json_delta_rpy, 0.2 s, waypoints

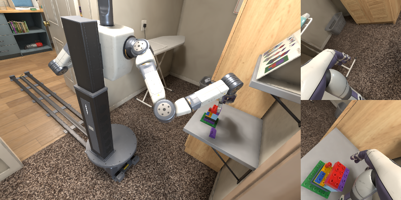R 219 -687 129, -1 -12 -99, 100 -5 0, 96, tips 15 -12 123, 24 106 124, 6 106 126, -10 40 66, -21 39 60. L 320 300 -10, 0 0 -100, -77 64 0, 96, tips 15 12 123, 21 -106 124, 4 -106 125, -13 -107 122, -28 -104 102. Camera -552 -631 610, 71 37 -60, 53 -85 10

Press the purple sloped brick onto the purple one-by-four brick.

{"right": {"position": {"x": -6.0, "y": 0.6, "z": 4.0}, "rotation": {"roll": -0.1, "pitch": 0.2, "yaw": 0.3}, "thumb": {"thumb_x": 0.0, "thumb_y": 3.9, "thumb_z": 1.0}, "index": {"index_x": 0.0, "index_y": -4.5, "index_z": 1.0}, "middle": {"middle_x": 0.0, "middle_y": -2.4, "middle_z": 0.0}, "ring": {"ring_x": -0.1, "ring_y": 0.1, "ring_z": 0.0}, "little": {"little_x": 0.7, "little_y": 0.2, "little_z": 0.1}}}
